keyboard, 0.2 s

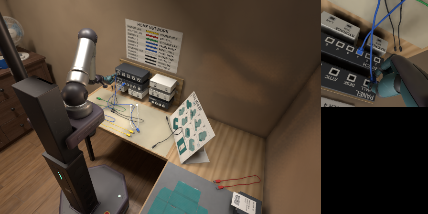R -297 788 1292, 60 -23 76, 0 96 29, 0, tips 16 36 125, 16 57 126, 7 45 63, -10 43 56, -22 41 51. Base. Camera 997, 6 64 76, 100 -9 0

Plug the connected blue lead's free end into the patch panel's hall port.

> d1 w2
